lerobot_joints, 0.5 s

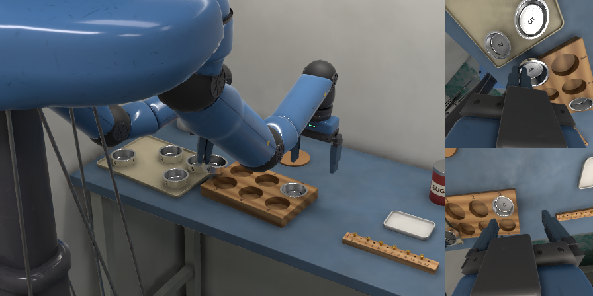R joints -4 40 62 0 -103 4, 658 -179 131, 0 0 -100, 0 -100 0, 94. L joints -15 33 67 -6 -107 54, 589 98 91, -10 12 -99, 64 -76 -16, 7. Torso joints 711. Camera -783 -821 1027, 74 47 -48, 53 -85 0
{"right_j1.pos": -3.7, "right_j2.pos": 40.1, "right_j3.pos": 62.4, "right_j4.pos": -0.1, "right_j5.pos": -102.7, "right_j6.pos": 3.6, "right_grip.pos": 100, "left_j1.pos": -15.2, "left_j2.pos": 33.5, "left_j3.pos": 66.5, "left_j4.pos": -5.6, "left_j5.pos": -107.1, "left_j6.pos": 54.0, "left_grip.pos": 8, "t1.pos": 711.5}

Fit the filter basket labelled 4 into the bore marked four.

{"right_j1.pos": -3.7, "right_j2.pos": 40.1, "right_j3.pos": 62.5, "right_j4.pos": -0.1, "right_j5.pos": -102.7, "right_j6.pos": 3.6, "right_grip.pos": 100, "left_j1.pos": -19.7, "left_j2.pos": 34.8, "left_j3.pos": 62.1, "left_j4.pos": -5.3, "left_j5.pos": -105.5, "left_j6.pos": 58.7, "left_grip.pos": 0, "t1.pos": 711.5}
